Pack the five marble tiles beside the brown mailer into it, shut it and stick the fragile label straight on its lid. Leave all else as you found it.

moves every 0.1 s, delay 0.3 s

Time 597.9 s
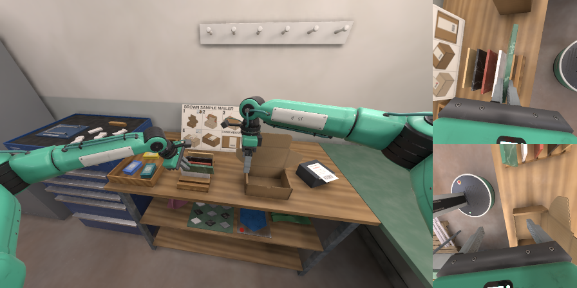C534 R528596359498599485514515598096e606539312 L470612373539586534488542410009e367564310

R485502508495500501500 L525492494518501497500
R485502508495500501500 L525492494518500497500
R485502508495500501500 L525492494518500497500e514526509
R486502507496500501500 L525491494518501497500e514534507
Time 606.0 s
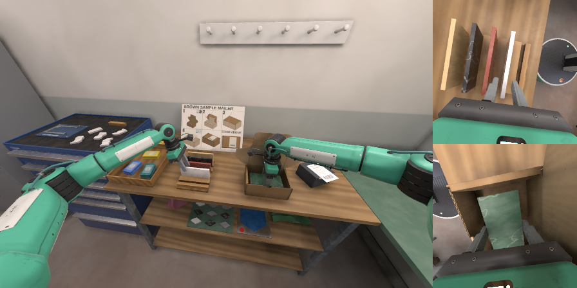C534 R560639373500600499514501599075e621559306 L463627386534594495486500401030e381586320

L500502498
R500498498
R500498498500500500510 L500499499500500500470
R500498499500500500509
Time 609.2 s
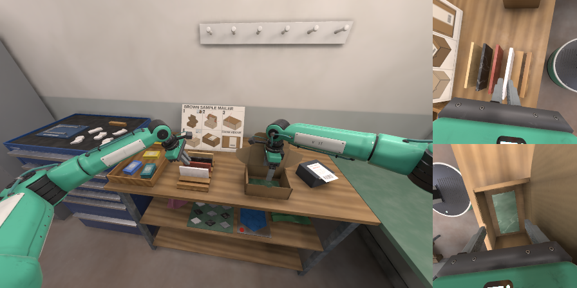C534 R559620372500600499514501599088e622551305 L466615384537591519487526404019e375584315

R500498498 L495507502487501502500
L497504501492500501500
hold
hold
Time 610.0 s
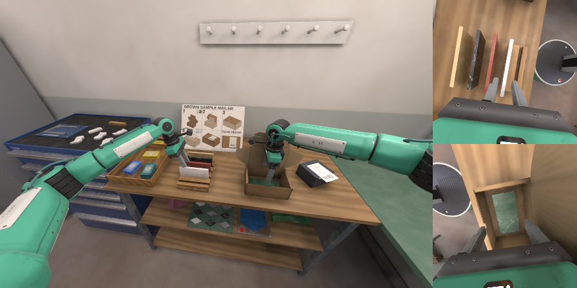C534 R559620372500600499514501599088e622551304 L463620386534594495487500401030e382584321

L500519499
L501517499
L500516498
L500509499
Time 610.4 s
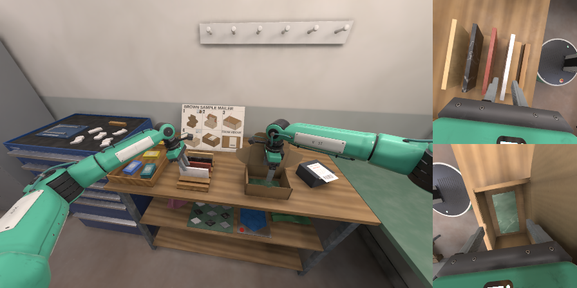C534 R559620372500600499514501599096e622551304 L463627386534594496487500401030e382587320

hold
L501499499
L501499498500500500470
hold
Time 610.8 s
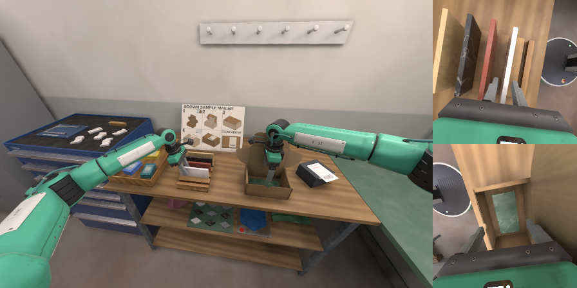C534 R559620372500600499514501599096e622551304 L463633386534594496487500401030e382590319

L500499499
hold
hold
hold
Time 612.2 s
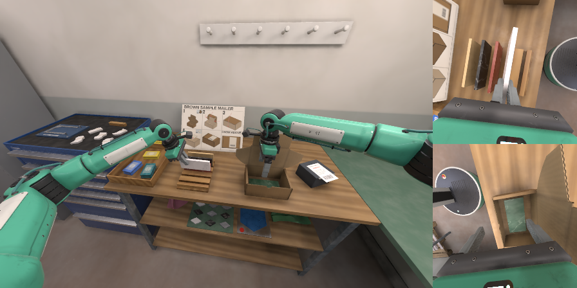C534 R550608367499600491514509599096e618545307 L466616384537591520487526404009e375584315

R472493501495499501500 L524492488517501497500
R471496504495500501500 L524492488518501497500e503507500
R471498504495500501500 L524493487518500497500
R472499504495500501500 L524492487518500497500
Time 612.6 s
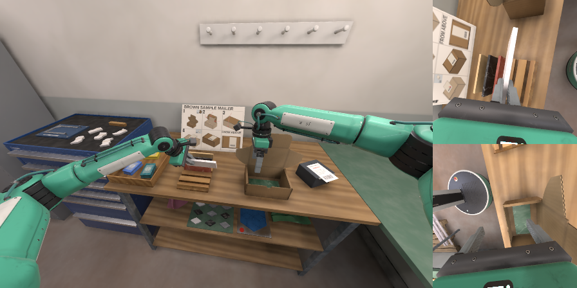C534 R540601365498599484514516598096e610543311 L474612381540581542488550414009e373586313

R472499504495500501500 L524491487518501497500
R471499505495500501500 L524491486518501497500
R472498505495500501500 L524492486518500497500e514527500
R473498504496500501500 L524492486518500497500e518535497
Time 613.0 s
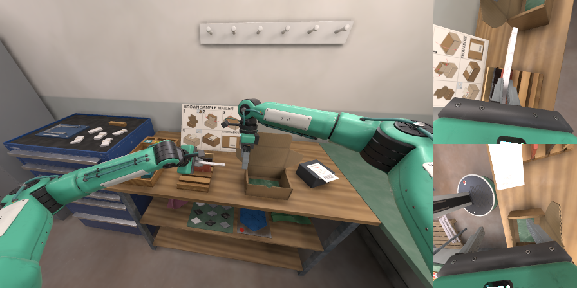C534 R528600367497597476514524596096e598544316 L484609376542566562490571430009e375590312

R477498503496500501500 L524491486518500497500e521541494
R482499502 L522490487517501497500e522540492
R490499501499500500500 L514493491511500498500
L506496496505500499500
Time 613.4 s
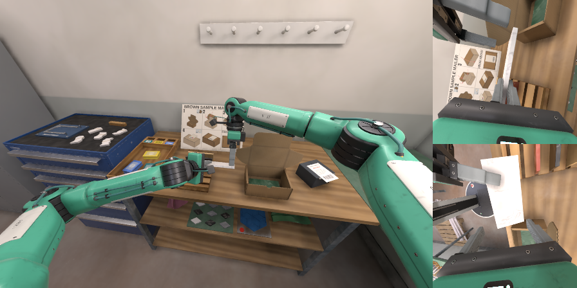C534 R515600369495595469513531594096e585546320 L494606371545546576493587451009e381601312

hold
hold
hold
hold
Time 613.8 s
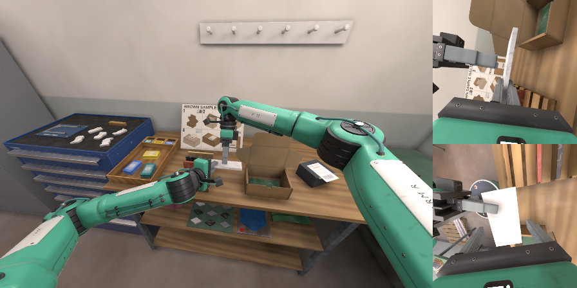C534 R510600371495594466513534593096e578547322 L500603367546532583495594466009e387612310

hold
R502499498
hold
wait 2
R498506497
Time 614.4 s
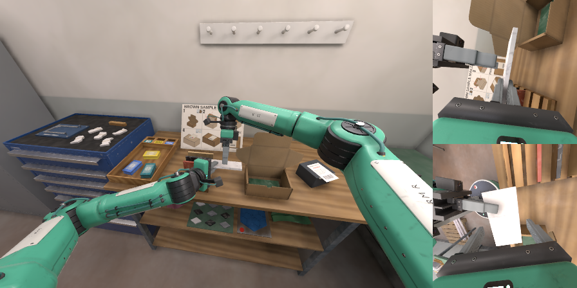C534 R510600370495594466513534593096e579547322 L500604368546532583495594466009e387612310

R495513495500501500500
R495516494
R498514494
R501508495
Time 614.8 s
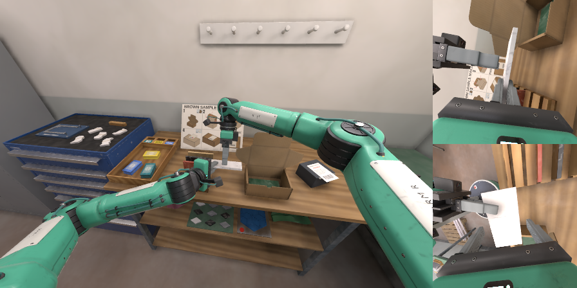C534 R510602370495594466513534593096e579547322 L500604368546532583495594466009e387612310

hold
hold
R500499499500500501460
R500499499500500500460
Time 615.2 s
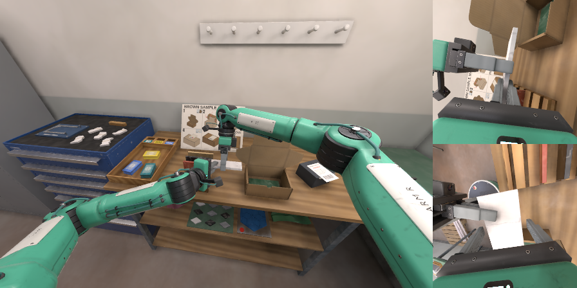C534 R509607368495594466514534593096e579550322 L500604368546532583495594466009e387612310

R501499498500500500460
R501499499500501500460
R501499499500501500490
R501499499501500500490
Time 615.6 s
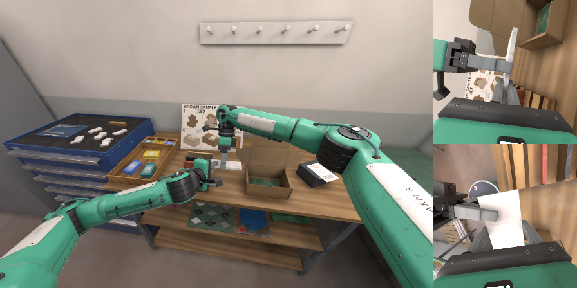C534 R509607368495594466514534593075e579551322 L500604368546532583495594466009e387612310

R501499499501500500490
hold
hold
hold
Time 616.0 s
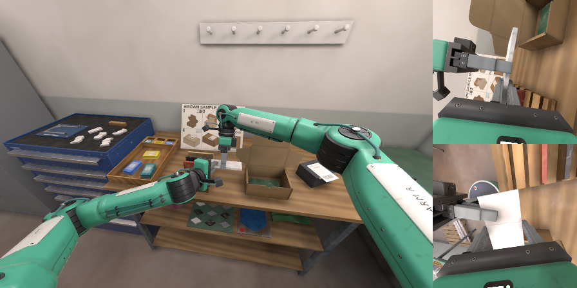C534 R509607368495594466514534593075e579551322 L500604368546532583495594466009e387612310

hold
L500499498500500500521
hold
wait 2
R505497498e499497501 L499499499
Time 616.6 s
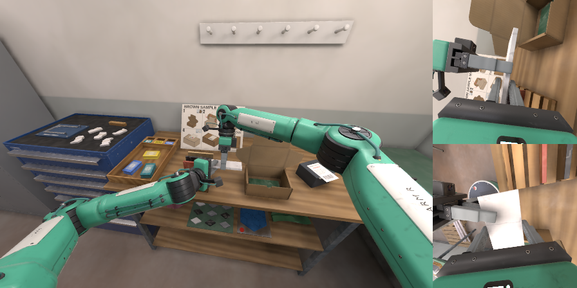C534 R509607368495594466514534593075e579551322 L500604368546532583495594466030e387612310

R512497497 L494499499e495503493
R522498496 L488499500e491506488
R532499494 L482499501e487508483
R533499494501500500500 L480501505496500501500e488504486
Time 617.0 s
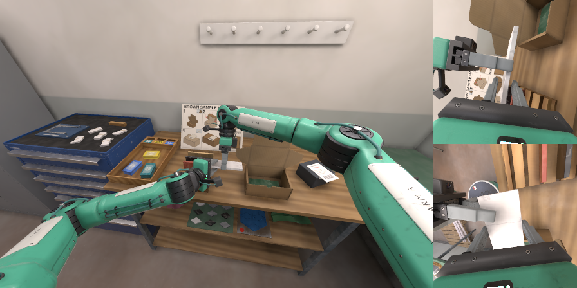C534 R510607368495594467514534593075e580550322 L499604368546532583495594466030e386612310

R526500496503500500500 L483505510489500501500e492496496
R521502497504500499500 L485508514484500502500e496486506
R521504498506500499500 L486509516482500503500e496481510
R524504497507499499500 L486509515482500503500e497481511
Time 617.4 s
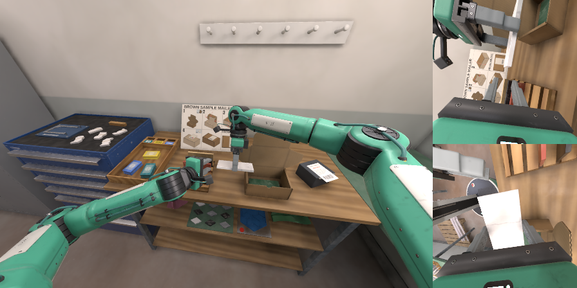C534 R522607367495595468514532593075e590549320 L492604369546536581494592462030e381614304

R526504496507499499500 L486509514482499503500e498483511
R526504497507500499500 L486508513482500503500
R526504498507500499500 L486507513482500503500
R525505500507500499500 L486508513482500503500
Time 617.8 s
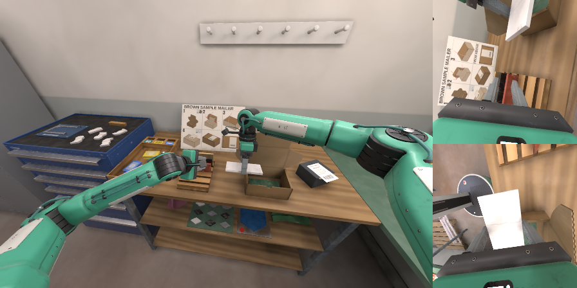C534 R531610366496597476514524596075e600548316 L485609376544557569492579439030e379607307

R525506502506500499500 L487508513482500503500
R524507504506500499500 L486507513482500503500
R524508505505500499500 L486506513482500503500
R524508506505500499500 L485506513482500503500
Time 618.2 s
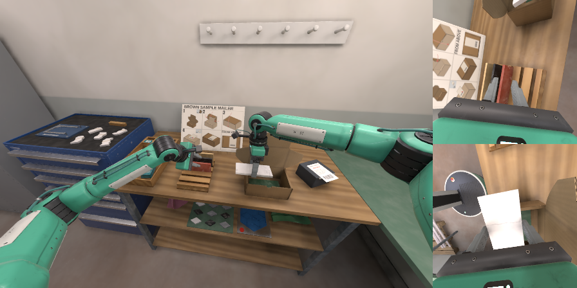C534 R541612366498599487514514598075e610548311 L479613383541575551489560421030e379602311

R523509508504500500500 L486506513482500503500
R522508508504500500500 L485506513482500503500
R520508507504500499500 L486506513482500503500e517490516
R517506506504500499500 L485506512482499503500e517486517
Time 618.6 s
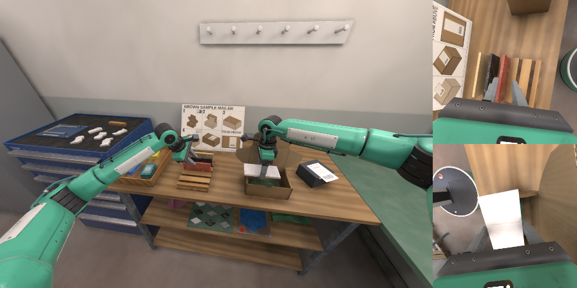C534 R552616369499600494514506599075e617549307 L473616388539588529487536408030e383598316

R514505505 L485505512482499503500e519484518
R510502503502500500500 L488503509486500502500e517489514
L495501504
R501498499
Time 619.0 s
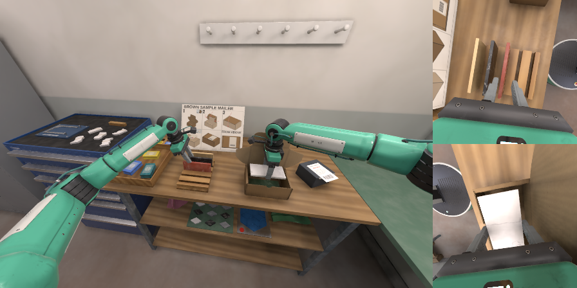C534 R559620372500600499514501599075e621551305 L467619394535594504487509401030e389594322

hold
hold
hold
hold
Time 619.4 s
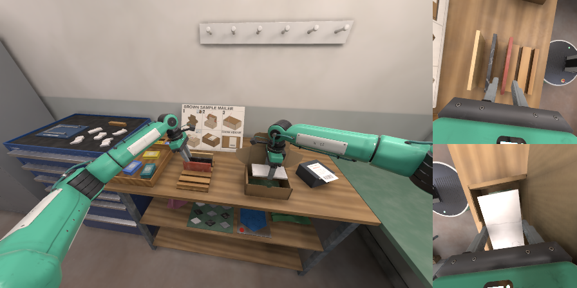C534 R561621373500600500514500599075e623552304 L464620396534594495486500401030e392591325

R499498499
hold
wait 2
R500511499 L500505499
R500524499 L500512499
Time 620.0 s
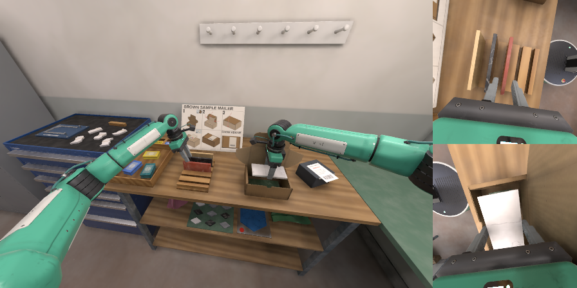C534 R561621373500600500514500599075e622552304 L464620396534594496486500401030e392591325

R501534499e495515505 L500516499
R500534499 L501515499
R500532499 L501514498
R500528498 L500513498
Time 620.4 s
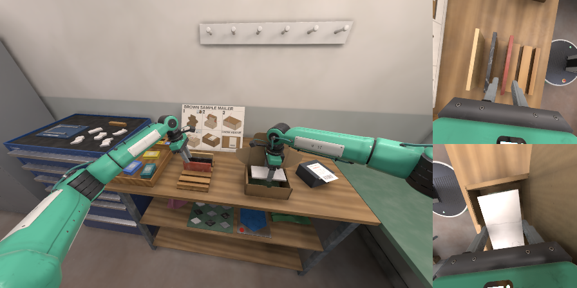C534 R561626374500600500514500599075e622554305 L464623396534594496486500401030e392592325

R500520498 L500513499
R500512499 L500512499
R500504499 L500507499
hold
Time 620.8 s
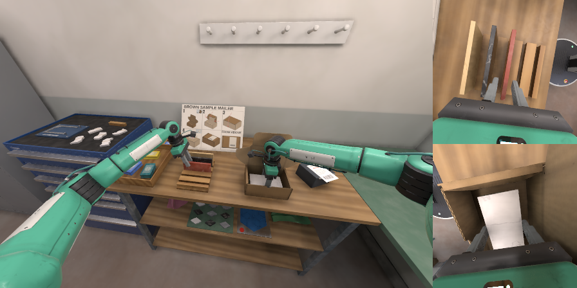C534 R561641373500600500514500599075e621561306 L464629396534594496486500401030e392595323

hold
R501499499500500500510 L500498498500500500470
R501499499500500500509
hold
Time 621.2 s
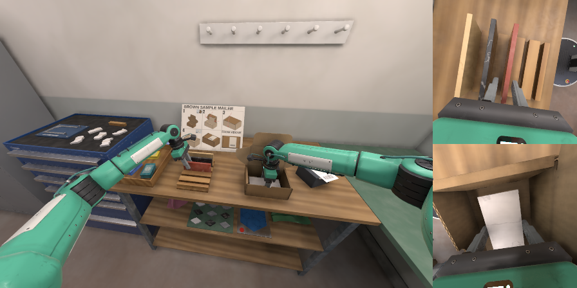C534 R561644373500600500514500599075e620562306 L464633396534594496486500401030e393597323

L501499499
R500499499
hold
hold
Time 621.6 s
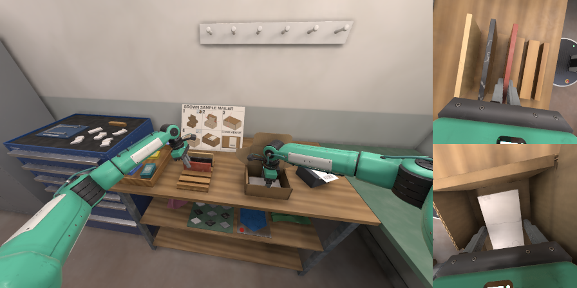C534 R561644374500600500514500599084e621562306 L464633396534594496486500401009e393597323

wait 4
R501486498 L501483499501500500500
R501472498 L502467499503500500500
R501461499 L503461497509500498500
R500458498 L504467495515500497500e483492493
R496457496499500500500 L506474494518500497500
R492459494498500500505 L510478492518500497500
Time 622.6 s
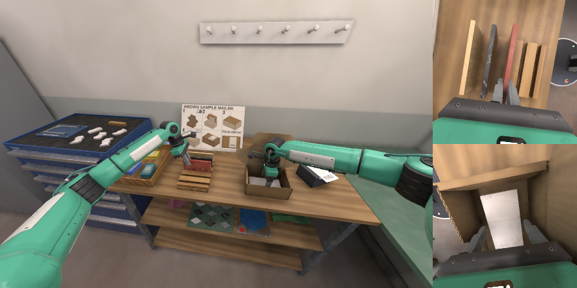C534 R561639373500600500514500599084e621560305 L465627396534594497486502401009e392594323

R485462491496500501500 L514483489518500497500
R479466487495500501508e487483507 L517487486518500497500
R476467484494500501500 L520490483517501497500
R475468484494500500511 L522492481517501496500
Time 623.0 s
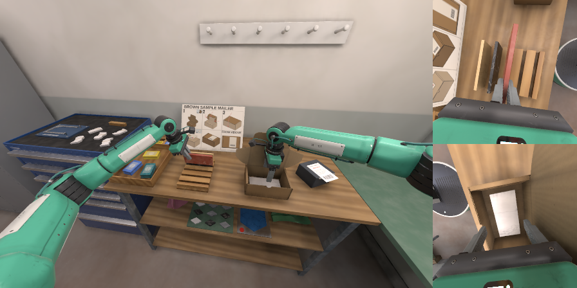C534 R559622372500600499514501599084e622552304 L468616394536591520487526404009e385592320

R471471487493500501500 L523492481518500496500
R467476491493500501500 L522492480518500497500
R464484498493500501500 L522492480518501497500
R461491503493500501500 L523492481518501497500
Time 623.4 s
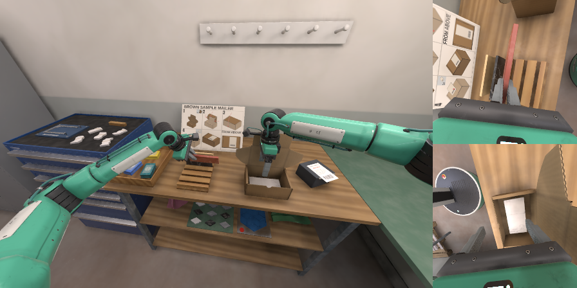C534 R550608367499600491514509599095e617545306 L476612388540582542488550414009e380595315

R459496506493500501500 L523492480518501497500
R459498507493500501500 L523492480518500497500e507516496
R460499507493500501500 L523491479518500497500
R460498507493500501500 L523491479518501497500
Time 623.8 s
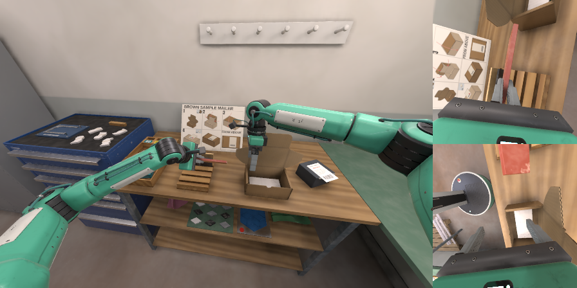C534 R535600366497598481514519597095e605543313 L485609381543566562490571431009e380601312

R465498506494500501500 L522491479518501497500
R470498504496499502500 L521491480517500497500e520536488
R483499502498500501500 L514493487511500498500e517529490
hold
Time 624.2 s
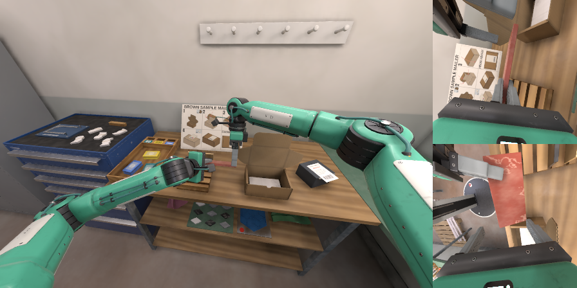C534 R517600369496595470514530594095e586545320 L494606373545546577493587452009e384609310

R502499499500500500500 L501498499
hold
hold
R503506495
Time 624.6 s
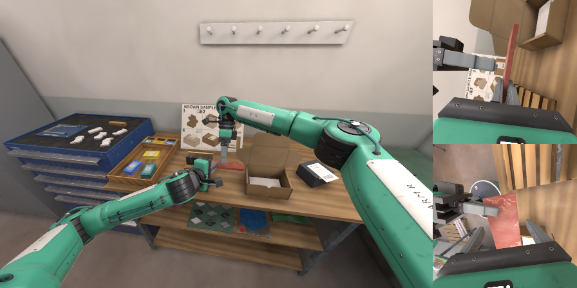C534 R509600371495594466513534593095e577547322 L500604367546532583495594466009e390619307

R505513491501501500500
R505516491
R502514493
R500509495
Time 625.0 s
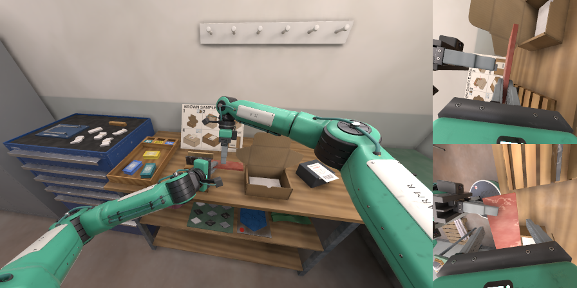C534 R509600371495594466513534593095e577547322 L500604367546533583495594466009e389619307

L500498499501500499500
hold
R501498498500500500460 L501498498
R501498498500500500460
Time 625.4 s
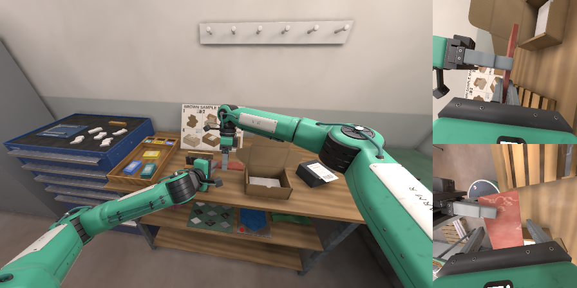C534 R510607368495594466514534593095e580550322 L500604368546533583495594466009e389619307

R501499499500500500460
R501499499500500500460e497497500
R501499499500501500490e498499500
R501499499500501500490e498500500
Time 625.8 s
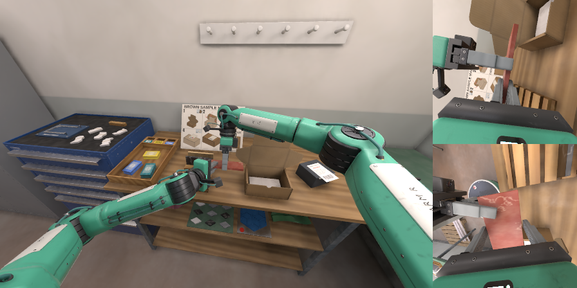C534 R510607368495594466514534593075e580550322 L500604368546532583495594466009e389619306

R501500499500500501490
hold
R501499499
hold
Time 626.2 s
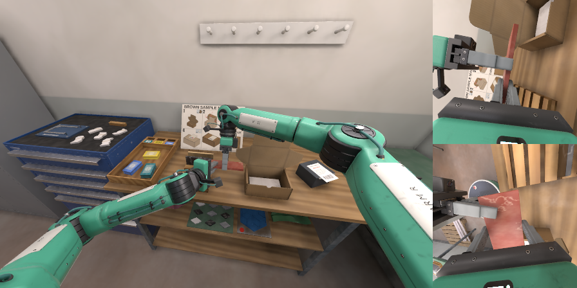C534 R510607368495594466514534593075e580549322 L500604368546532583495594466009e389619306

hold
L501498498500500500521
hold
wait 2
R505498498 L498499499
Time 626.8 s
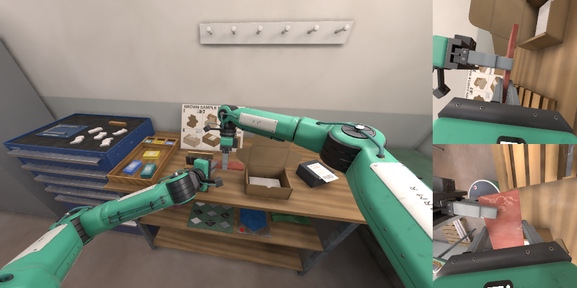C534 R510607368495594466513534593075e581549322 L500604368546532583495594466013e390619307

R512498497 L493499500
R522497496 L488499500
R531497494 L483499501
R532499495501500499500 L481502506496500500500
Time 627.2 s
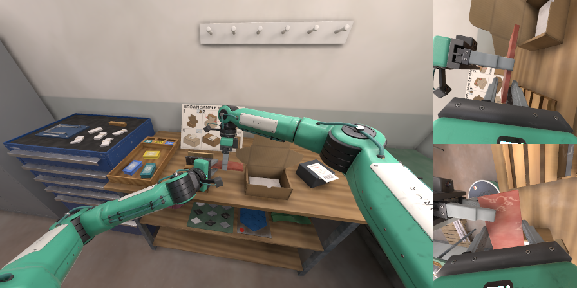C534 R511607368495594466514534593075e581549322 L500604368546532583495594466030e389619306

R526501496503500499500 L483506513489500501500e485480503
R520503498505500499500 L486508519484500503500e491476512
R521504498506500499500 L486510521482500503500e495477513
R523504498507500499500 L487509520481500503500
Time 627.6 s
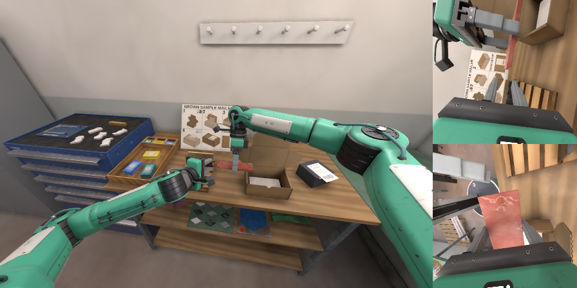C534 R521607367495594467514534593075e591549319 L493604369546534582495593464030e382616303

R525504497508500499500 L487508519482500503500
R525504498508500499500 L487508519482500503500
R525505499507500499500 L487508519482500503500
R525505501507500499500 L486508519481500503500
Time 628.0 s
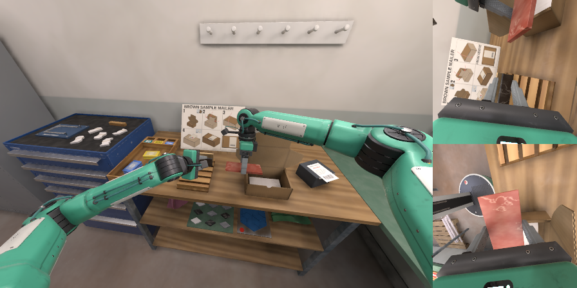C534 R530609366496597475514525596075e601548316 L486608378544555571492581442030e379607308

R525507502506499499500 L486508519482500503500
R524507504506499499500 L487507519482500503500e511488515
R523508506505500499500 L487507518482500503500
R523508507504500499500 L486506518482499503500
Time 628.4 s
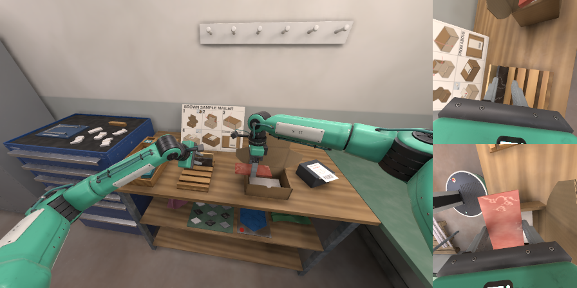C534 R541612366498599486514514598075e611548311 L481612386542574553489562423030e381601313

R522508508504500500500 L486507518482499503500
R521507508504500500500 L487506518482500503500
R519507507504500500500 L487506518482500502500
R517506505503501499500 L486505518482500503500
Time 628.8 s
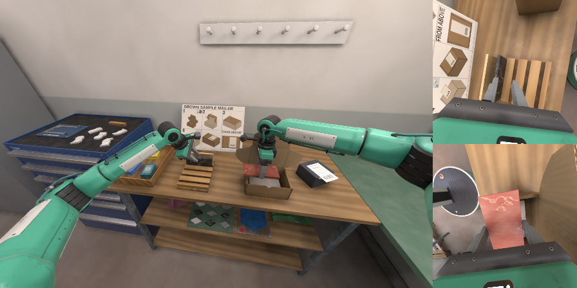C534 R551616369499600493514507599075e617549307 L475616395539587532487539409030e386596319

R514505504503500499500e504500497 L486505518482500503500
R510502503 L489503513487500502500
R504500500501500500500 L494501506494499501500
L498499500
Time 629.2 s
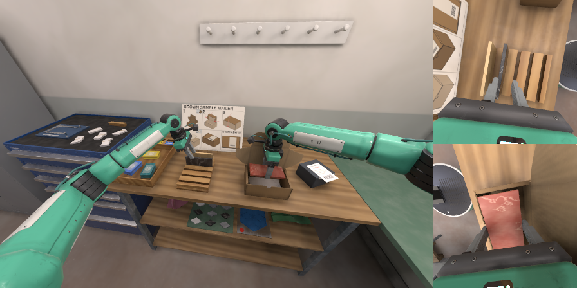C534 R558620372500600498514502599075e621551305 L469619403536593507486513402030e395592326

R499497498 L500499498500500501500
hold
hold
hold
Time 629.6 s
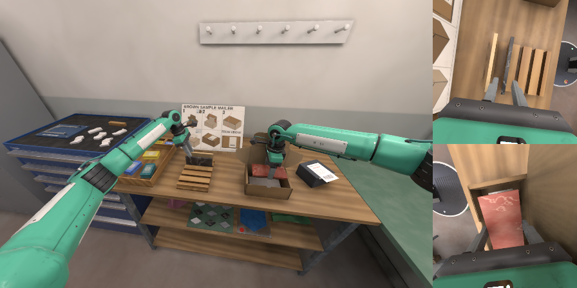C534 R561621373500600500514500599075e622550304 L466620407534594495487500401030e401589330

hold
hold
R499497499
hold
